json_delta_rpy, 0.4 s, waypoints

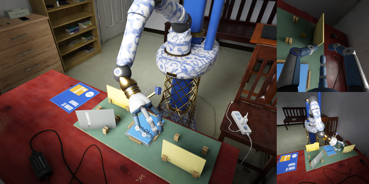R 661 154 884, 35 77 -54, 93 -34 12, 33, tips 0 -24 146, 21 12 146, -22 12 147. Base. Camera 1037 323 1377, -67 -42 -61, -52 86 -2

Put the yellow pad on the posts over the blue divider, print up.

{"arm": {"position": {"x": 10.4, "y": 10.4, "z": 0.9}, "rotation": {"roll": -1.2, "pitch": -2.8, "yaw": 3.3}, "thumb": {"thumb_x": 0.0, "thumb_y": 0.1, "thumb_z": -0.4}, "index": {"index_x": 0.4, "index_y": 0.1, "index_z": 0.0}, "middle": {"middle_x": 0.0, "middle_y": -0.1, "middle_z": -0.1}}}
